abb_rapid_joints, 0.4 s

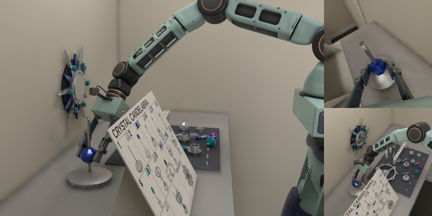R joints 17 69 20 69 34 40 -105, 703 109 883, 23 60 -76, 93 -36 0, 52. Torso joints 445. Base. Camera 337 1082 1268, 15 -96 -23, -99 -16 2
MoveAbsJ [16.7,69.0,19.7,69.3,34.0,39.9,-105.3], vmax, fine, tool0;
g_MoveTo 52.0;
Set_torso [445.2];
Set_base [0.0,0.0,0.0];

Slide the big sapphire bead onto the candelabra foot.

MoveAbsJ [16.7,72.8,20.1,67.0,33.6,38.8,-106.5], vmax, fine, tool0;
g_MoveTo 45.9;
Set_base [-0.2,0.1,0.0];
